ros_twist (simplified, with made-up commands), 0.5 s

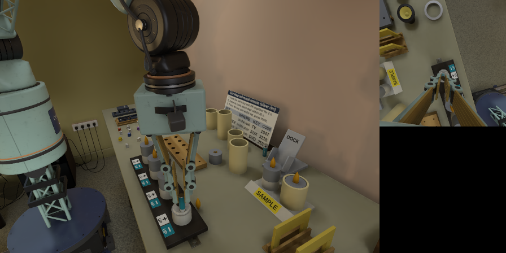R 453 -789 100, 0 0 -100, -90 43 0, 13. Base. Camera 324 -1138 430, 38 82 -42, 89 -44 -6

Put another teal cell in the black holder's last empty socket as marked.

twist: {linear: {x: 0.000, y: 0.000, z: -0.024}, angular: {x: 0.00, y: 0.00, z: 0.00}}
gripper: {position: 0.011}
cmd_vel: {linear: {x: 0.000, y: 0.000}, angular: {z: 0.000}}
